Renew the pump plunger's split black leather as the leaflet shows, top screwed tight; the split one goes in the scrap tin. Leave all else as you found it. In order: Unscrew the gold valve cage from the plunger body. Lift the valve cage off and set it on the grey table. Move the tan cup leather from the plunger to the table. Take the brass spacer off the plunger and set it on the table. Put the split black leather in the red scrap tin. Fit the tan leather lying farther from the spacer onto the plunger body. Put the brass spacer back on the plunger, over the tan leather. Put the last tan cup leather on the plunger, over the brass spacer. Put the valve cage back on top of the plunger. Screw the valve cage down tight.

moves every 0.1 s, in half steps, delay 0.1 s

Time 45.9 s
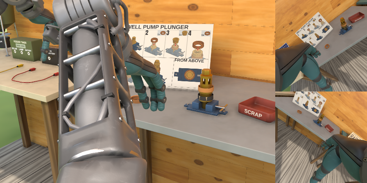C520 R492562384499600500557501582096t515488623i521606624m504606625r487607622e484556283 L437553485500600500443500418096t515512623i521394624m504394625r487393622e340543469

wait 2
Ri501500500r500489501
Ri502500500m501500500r500458494
Ri502500500m502500500r502437467
Rm502500500r503451448
Rr502480459
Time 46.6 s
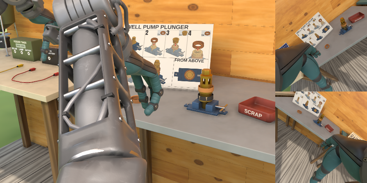C520 R492562384499600500557501582096t515488623i523605624m505606625r489549601e484556283 L437553485500600500443500418096t515512623i521394624m504394625r487393622e340543469

Rr501497480
Rr500499493
Rr500500495
B503500500
B511500500
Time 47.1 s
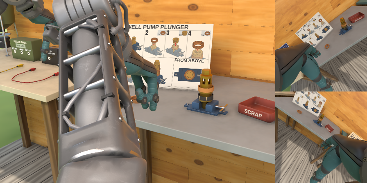C520 R492562384499600500557501582096t515488623i523606624m506606625r490540567e484556283 L437553485500600500443500418096t515512623i521394624m504394625r487393622e340543469

B521500501
B532500501
B542500501
B551500501
B558500502
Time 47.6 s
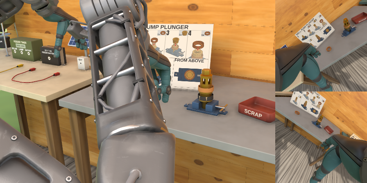C520 R501562396499600500557501582096t515488623i523606624m506606625r490540566e492556294 L446553498500600500443500418096t515512623i521394624m504394625r487393622e347543480

B563500502
B566500502
B568499501
B568499501
B566500502
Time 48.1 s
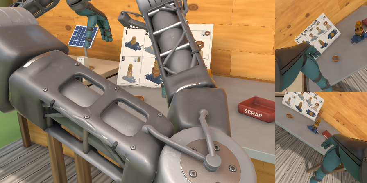C520 R521562426499600500557501582096t515488623i523606624m506606625r490540566e512556322 L465553527500600501443500418096t515512623i521394624m504394625r487393622e366543507

B563500502
B558499502
B551499501
B542499501
B533500501
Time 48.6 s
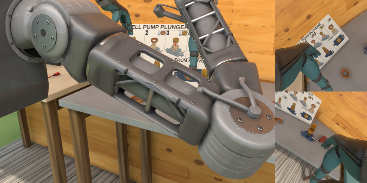C520 R537562450499600500556501583096t515488623i523606624m506606625r490540566e531556350 L481553551500600501444501417096t515512623i521394624m504394625r487393622e384543534

B523500501
B511499500
hold
hold
hold
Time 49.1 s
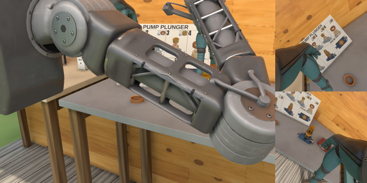C520 R543562458499600500556501583096t515488623i523606624m506606625r490540566e537555358 L487553559500600500444500417096t515512623i521394624m504394625r487393622e390543542

hold
hold
hold
hold
hold
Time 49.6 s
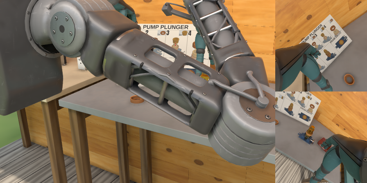C520 R543562458499600500556501583096t515488623i523606624m506606625r490540566e537556358 L487553559500600500444500417096t515512623i521394624m504394625r487393622e390543542

hold
hold
R502502514498514501500t500511501i500485501m500488500 L490510506500514500500
R505504527497528503500 L479520515500530500500
R509504535497534503500t500513501i500488500m500488500e541442533 L473522521500536500500
R510506533500538503500t500512500i501491500m500488500e530482553 L473522521500538500500
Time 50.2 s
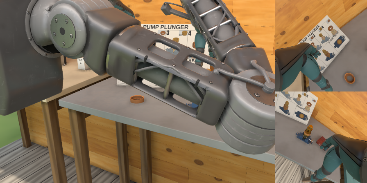C520 R543562461498600498564502577083t515497624i523593626m506597625r490540566e541549360 L485555561500600501436500423096t515512623i521394624m504394625r487393622e386545543

R509506535500538503500t500506500i501495500m500490500e522520571 L470522520499538498500
R507506536498538504500t500504500i500496500m500495500e515536582 L469522522499538498500
R507504539498538504500i500499500 L469522522500538500500
R508504540498542504500t500513500i499494500m500495499r500500498 L470526523500540500500
R508506543498544504500t500503500i500499500m500499500r500500499e509514587 L469528522500544500500e457500500
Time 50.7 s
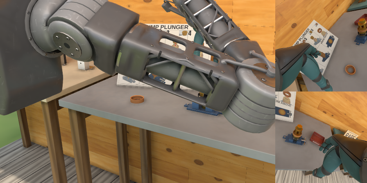C520 R545563470495600498585505553063t515506624i524585625m506585625r490540566e546552378 L478560566500600500415500448096t515512623i521394624m504394625r487393622e373548543

R508506546498546504500t501512499i500494500m500493499r500500499e523464570 L467528523500546500500e462496501
R509504545498546504500t500496500i500502500m500501501r500500501e531424555 L468528525500546500500
R514504544500548506500m500502500e527410553 L471532522499544498500
R514504546501552507500e520414557 L473536518499544498500
R510506549501554507500e511422565 L475538517500544500500
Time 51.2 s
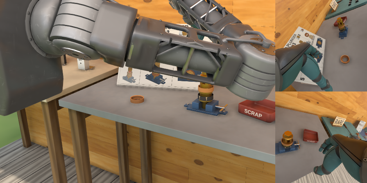C520 R548565483490599500599510509055t515512625i523582626m506582625r490540566e552542397 L469569572500600500400500490096t515512623i521394624m504394625r487393622e365549543

R512506553501556507500e502432572 L477538517500544500500
R516508568502572509500e492434589 L482534516500540500500
R518512585503590510500e479438610 L486530512500532500500
R519514592505600509500e465458622 L492518507503518500500
R519518592507604508500e451474618 L497506503e500500500
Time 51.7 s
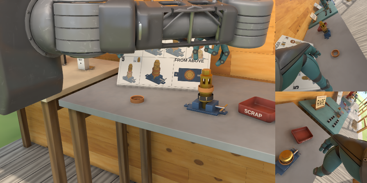C520 R551567497485599507589516457058t515510625i523583626m506584625r490540566e551524419 L464577576500600499403500524096t515512623i521394624m504394625r487393622e366551542

R516526583508596506500e447472607 L499502498500502500500e500498500
R516526574508586503500e445478592 L499502498e502504499
R514518554508564501500e454492566 Le502502499
R509514535506540500500
R505508515503520500500
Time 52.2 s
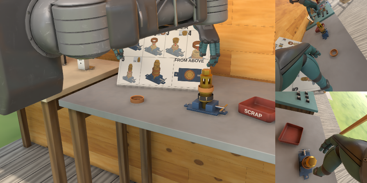C520 R556572521494597524521525406058t515510625i523583626m506584625r490540566e537518446 L463579576500600500405500530096t515512623i521394624m504394625r487393622e366551542

hold
hold
hold
hold
R502522499
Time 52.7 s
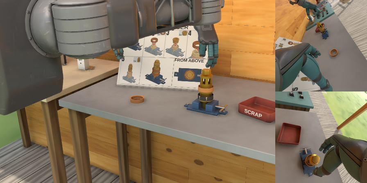C520 R556573523496597526513526404058t515510625i523583626m506584625r490540566e535519448 L463579576500600500405500530096t515512623i521394624m504394625r487393622e366551542

R503544500
R500558500
R498558501
R500548500
R502532499t500506500i500494500m500494500
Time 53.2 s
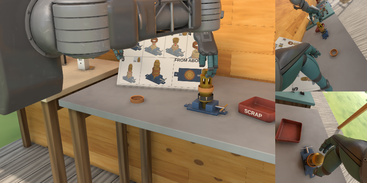C520 R557584523496597526513526404058t515510625i523583626m506584625r490540566e535524449 L463579576500600500405500530096t515512623i521394624m504394625r487393622e366551542

R500520500t500512500i500488500m500488500
R500512500t500512500i500488500m500488500
Rt500504500i500498500m500498500
Rt501514497i499495499m500494498r500500498
Rt503531490i499487496m500487495r500500497
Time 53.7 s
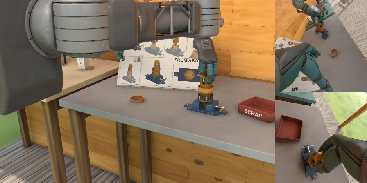C520 R557589523496597526513526404039t515520625i523573626m506575625r490540566e535527449 L463579576500600500405500530096t515512623i521394624m504394625r487393622e366551542

Rt504540484i498481494m499481493r500500497
Rt504538485m499480493r500500497
R503500500500496500500t504541482i499479494m499475491r500500497
R503500500502472499500t504539484i499481495m500476492r500500497
R506500500502442499500t503535486i500483496m500478493r500501497e519484476
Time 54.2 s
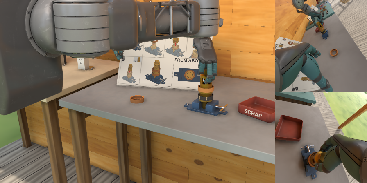C520 R556589523496597525514525404034t516523624i522570624m506575625r490540561e535527449 L463579576500600500405500530096t515512623i521394624m504394625r487393622e366551542

R507500502502414499500t502530490i500486497m499482495r500501497
R508500503502394499500t502525492i500491498m499485496r500501497
R507500505503386500500t502519495i500494499m499488497
R505500506503384500500t502515496i500496499m499491498r500501498e537484447
R505498506503382500500t502514497i500497499e532484446
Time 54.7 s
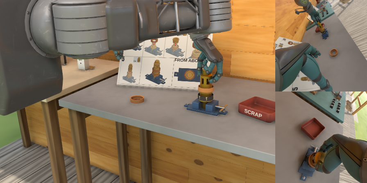C520 R557589523479597515577526442035t514521624i523569625m506574625r490541557e541523441 L463579576500600500405500530096t515512623i521394624m504394625r487393622e366551542

R504498507502382499500t502516497i500496499r500501499e528488447
R501498507502382499500t503524494i500493499m500488497r500501500e525496449
R501498507503382500500t503534489i499488497m500485495
R501498507503384500500t503535488m500484495 L501498502
R500498506503388500500t503533489i500490497m499485495e514506470
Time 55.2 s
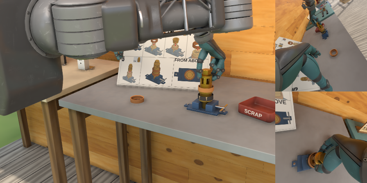C520 R557590523476597491592526530035t515520624i523569625m506573625r490543556e548521428 L463579576500600500405500530096t515512623i521394624m504394625r487393622e366551542

R500496506500392500500t502531491i500491498m499486496
R500498506500396500500t502528492i500492498m499487496
R498498504503398500500t501525493i500494499m500488497
R498498504503398500500t500522494i500495499m500490497e497516508
R497498503500398500500t499518496i500497500m500492498
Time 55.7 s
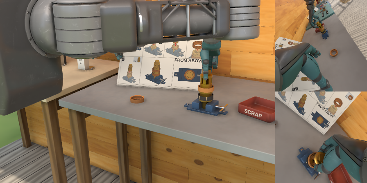C520 R556589523496596474516526595035t517520624i523568625m506572625r490543556e550525423 L463579576500600500405500530096t515512623i521394624m504394625r487393622e366551542

R497498503500396500500t498517496m499493498
R497498500500394500500i500497499
R499500498500388500500t497516497
R499500498500384500500t497520495i500494498m500490497e467506566
R499500498499382498500t498526492i499489497m499486495
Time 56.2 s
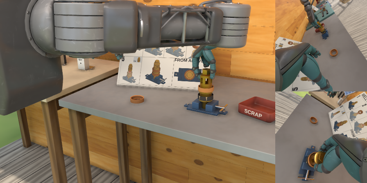C520 R556589523518597482431526568036t517521624i523570625m506574625r490543556e546530432 L463579576500600500405500530096t515512623i521394624m504394625r487393622e366551542

R500500497499382498500t499530491i499488497m499484495
R500500497499382498500t499531490i499487497m499482494
R502500496500384497500t499532489e457490558
R502500496500384497500t499531489
R503502497499386498500t499522494i500492498m500487496
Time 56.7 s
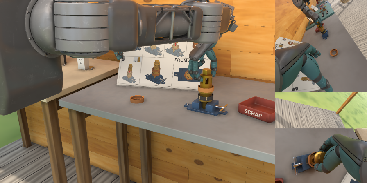C520 R556589523524597508407526473034t516522624i523569625m506574625r490543556e535529448 L463579576500600500405500530096t515512623i521394624m504394625r487393622e366551542

R503502497499402498500t501506499i500498499m500496499
R503500500500426497500t501499500i500501500m500501500e497486505
R503500500500460497500t501497500i500503500m500503500
Rt500494500i500505500m500505500
Rt500490500i500511500m500509500r500498505
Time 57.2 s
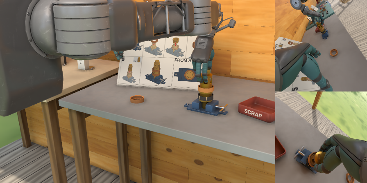C520 R556589523513597522451526417039t516520624i523572625m506576625r490543556e531527453 L463579576500600500405500530096t515512623i521394624m504394625r487393622e366552542

Rt499492500i501511500m500506500r500497506
Rt499496500i501506501m500502500r500498507
R499500498500508500500t499500500i500501500m500499500r500499505
R498500501500534500500i500499500r500500504
R498500501501564502500i500499500
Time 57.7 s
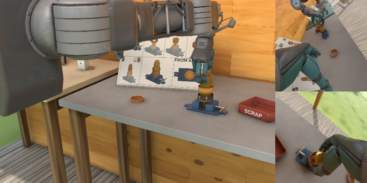C520 R557589523514597522450526417057t515511624i524583625m506583625r490540564e531527453 L463579576500600500405500530096t515512623i521394624m504394625r487393622e366552542

R497500503501590502500
R501502502500608500500
R501500504500614500500e535506454
R501498504501616502500
R501498504500616503500
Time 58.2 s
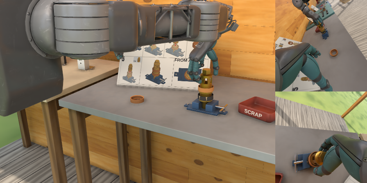C520 R557589523526596505406527481055t515512624i524582625m506582625r490540566e536529447 L463579576500600500405500530096t515512623i521394624m504394625r487393622e366551542

R501500502500616503500e544500428
R503500503501616502500
R504500502501616502500
R501500502501612502500e528486444
R501498502501608502500
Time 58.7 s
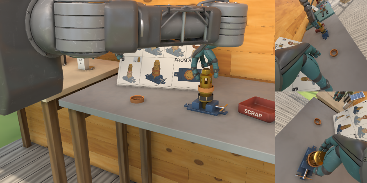C520 R557589523519596482430526567055t515512624i524582625m506582625r490540566e546529431 L463579576500600500405500530096t515512623i521394624m504394625r487393622e366551542

R504500502501604502500
R503500500501602502500
R502500499500602503500e505476488
R503500500501602502500
R503500500500604500500
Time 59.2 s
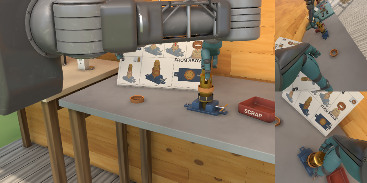C520 R557589523493597475525526593055t515512624i524582625m506582625r490540566e550524423 L463579576500600500405500530096t515512623i521394624m504394625r487393622e366551542

R502500499498606501500e491488521
R502500499500610503500
R502500499501614502500e484492537
R500500497500616500500
R499500496500618500500
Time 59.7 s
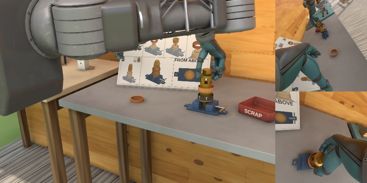C520 R557589523475596492592526530055t515512624i524582625m506582625r490540566e548521428 L463579576500600500405500530096t515512623i521394624m504394625r487393622e366551542

R499502496498618501500e473506552
R499502496498616501500
R497500497500616500500
R496502498500616500500e467518547
R496502498498608501500t500509500i500490500m500491500
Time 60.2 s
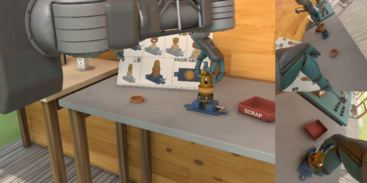C520 R557589523481597518570526434055t515512624i524582625m506582625r490540566e541523441 L463579576500600500405500530096t515512623i521394624m504394625r487393622e366551542

R497500500498592501500t500512500i500488500m500488500
R499500498500566500500t500502500i500499500m500499500
R499500498500532500500t501512497i499496499m500495498r500500499
R498500501500498500500t503528492i498488497m499488496r500500497e499490498
R501500502500464500500t504541484i498479494m499480493
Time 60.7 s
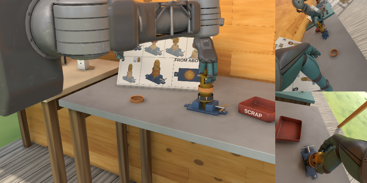C520 R557589523497597526510526404041t515520624i524575625m506576625r490540566e535527449 L463579576500600500405500530096t515512623i521394624m504394625r487393622e367552542

R503500500500434500500t503538485i498479494m500485495r500500497
R504500499502406499500t503540483i497476494m500483495r500500497
R506500498502390499500t501537485i497482496
R507500499502384499500t500534487i498484496m501485496r500500497e538480449
R506500500502382499500t499528490i498489497m501489497
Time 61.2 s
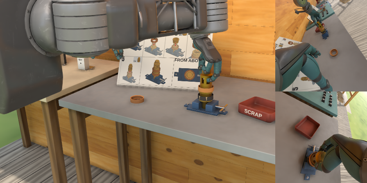C520 R556589524482597519565526429030t517524624i524568625m505570624r490540561e540524443 L463579576500600500405500530096t515512623i521394624m504394625r487393622e366551542

R506500500502382499500t498520494i499494498m502494498r500501497
R507498502502382499500t498513497i499497500m501497500e530490446 Le500500500
R505498503502382499500t497509498i499499500m501499500r500501498
R505498503502382499500t498506499i499501500m501500501r500501499
R504498502502382499500t498505499m502501501r500502499e519504457
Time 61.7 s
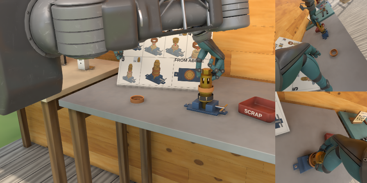C520 R556589523474596494594527522032t515523624i524569625m505570624r490541557e547521430 L463579576500600500405500530096t515512623i521394624m504394625r487393622e366551542

R504498502503386497500t498506499r500501500
R504498502503390497500t498510498i499500500m501499500
R504498502502396499500t499514497i499498500m501497499
R505498503502398499500t501514497i499496499m501496499
R505498503502398499500t501515497i498494499m501495499e495516510
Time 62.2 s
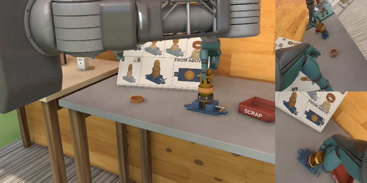C520 R556589523491596475532527591032t515522624i525569625m505570625r490543556e550524423 L463579576500600500405500530096t515512623i521394624m504394625r487393622e366551542

R503498503503396497500t499514497i498495499r500500499
R501498502503394497500
R501500502502390499500t497512497i498496499m501497499
R501500502502386499500t496510498i498497499m501498499e474506556
R500500500502384499500t496508499m501498500
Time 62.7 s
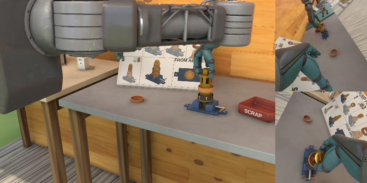C520 R556589523515597478445526579031t518523624i525569625m506569625r490543556e547529429 L463579576500600500405500530096t515512623i521394624m504394625r487393622e366551542

R500500500502384499500t496509499
R500502500500382500500t496510498i499495499m501496499
R500502500500382497500t496509498
R499502498500382497500t496506498i499497499m501497499
R500502497500382497500t496505499i498498500m501498500r500500501e462486548
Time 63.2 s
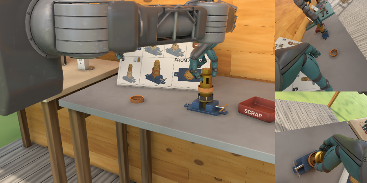C520 R557589523526597503404526491032t516523625i525570625m506570625r490543556e537529446 L463579576500600500405500530096t515512623i521394624m504394625r487393622e367551542

R502502499500392500500t499503499i499499500m500499500
R502502499500410500500t501501500i500501500m500500501r500500499
R500502500499438498500t501499500i500502500m500502500r500500499
R500502500499470498500t500497500i500505500m500505500
Rt499490500i500512500m501512500r500499503
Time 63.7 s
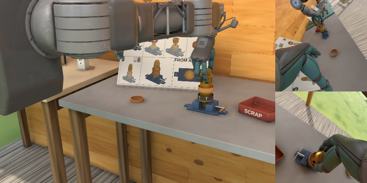C520 R557588523515597521443526422034t517522625i525570625m505571625r490543555e531527453 L463579576500600500405500530096t515512623i521394624m504394625r487393622e366551542

Rt499489500i499514500m501514500r500498506
Rt499493500i498513500m502514500r500497506
Ri498503500m501504500r500499506
R500500500502518499500i499498501m500498501r500500505
R498500501502546499500t500501500m500496501
